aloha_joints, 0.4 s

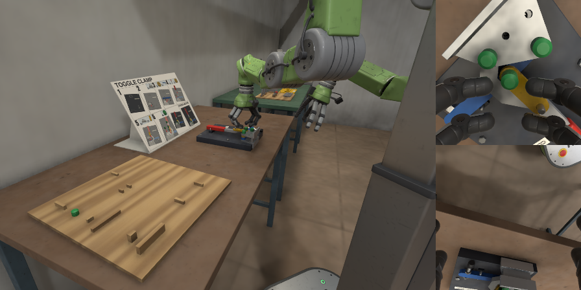R joints -5 -49 65 93 156 122 -8, 371 -98 111, 15 31 -94, -91 42 0, 126, tips 18 -74 147, 18 74 147, -18 74 147, -18 -74 147. L joints -11 -12 75 31 38 -115 -43, 513 114 68, 0 0 -100, 5 100 0, 27, tips 19 22 131, 18 -21 131, -18 -20 130, -18 21 131. Torso joints 796. Base. Camera -330 617 391, 84 -38 -39, -40 -91 1
[-0.191, -0.206, 1.308, 0.543, 0.666, -2.011, -0.758, 0.21, 0.019, 0.022, 0.131, 0.018, -0.021, 0.131, -0.018, -0.020, 0.130, -0.018, 0.021, 0.131, -0.085, -0.864, 1.141, 1.630, 2.717, 2.124, -0.140, 1.00, 0.018, -0.074, 0.147, 0.018, 0.074, 0.147, -0.018, 0.074, 0.147, -0.018, -0.074, 0.147, 0.796, 0.000, 0.000, 0.000]

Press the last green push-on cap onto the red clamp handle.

[-0.190, -0.210, 1.324, 0.541, 0.675, -2.027, -0.750, 0.21, 0.019, 0.021, 0.131, 0.018, -0.021, 0.131, -0.018, -0.021, 0.130, -0.018, 0.022, 0.130, -0.085, -0.864, 1.141, 1.630, 2.717, 2.124, -0.140, 1.00, 0.018, -0.074, 0.147, 0.018, 0.074, 0.147, -0.018, 0.074, 0.147, -0.018, -0.074, 0.147, 0.796, 0.000, 0.000, 0.000]
